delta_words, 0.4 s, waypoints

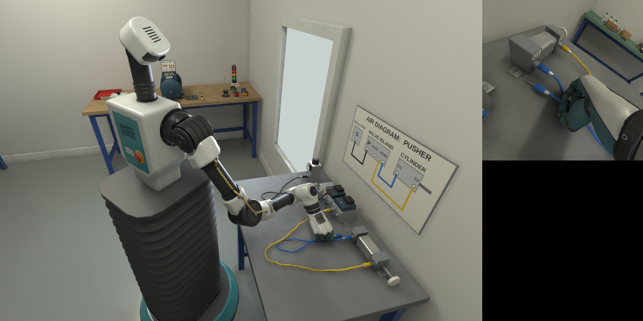R 355 884 725, 19 98 4, 33 -2 -94, 0, tips 18 41 106, 19 57 107, 7 44 66, -10 40 59, -21 39 53. Base. Camera 892, 0 55 83, 100 1 0

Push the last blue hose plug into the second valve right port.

R left 14 up 5 away 8 tipaway 1 ccw 1 tipright 1 open 1t502513491i503487493m500501497r500501498l500502498 B500500500
